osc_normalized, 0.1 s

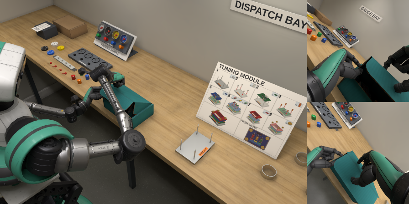R 502 29 1037, 8 -1 -100, 91 40 7, 33, tips 15 14 124, 15 80 125, 6 44 74, -10 40 66, -22 39 59. L 513 106 974, 86 -49 -11, -51 -84 -17, 0, tips 16 -36 125, 17 -57 125, 7 -44 66, -10 -42 59, -22 -41 53. Base. Camera -103 -790 1886, 54 50 -68, 68 -73 0

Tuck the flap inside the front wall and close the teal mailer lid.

[0.000, 0.000, 0.000, 0.000, 0.000, 0.000, 0.30, 0.000, 0.000, 0.000, 0.000, 0.000, 0.000, 0.000, 0.000, 0.000, 0.000, 0.000, 0.000, 0.000, 0.000, 0.000, 0.000, 0.000, 0.000, 0.000, 0.000, 0.000, 0.82, -0.003, 0.033, 0.000, -0.003, -0.029, 0.003, 0.000, 0.003, 0.012, 0.000, 0.000, 0.009, -0.002, 0.000, 0.006, 0.000, 0.000, 0.000]
